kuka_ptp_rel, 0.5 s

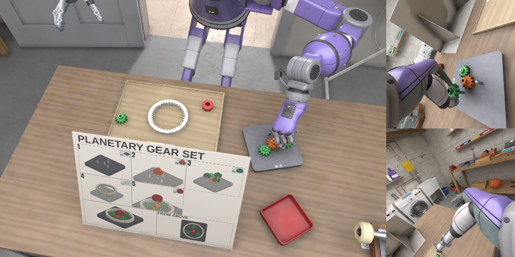R joints 57 82 17 144 -121 90 -53, 464 -306 275, 74 41 -53, 48 -88 0, 96, tips 15 -12 123, 21 106 124, 4 106 125, -13 107 122. L joints 111 73 -72 108 61 -64 8, 574 362 65, 15 35 -93, -92 39 0, 20, tips 15 -21 124, 16 -67 125, 7 -45 63, -10 -43 56. Torso joints 310. Base. Camera 1100 215 905, -50 -14 -85, -27 96 0

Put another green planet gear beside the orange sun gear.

L: PTP_REL {A1 -1.03, A2 -0.50, A3 -0.37, A4 -0.04, A5 -1.96, A6 0.09, A7 2.31}
L: GRIP(4.4)
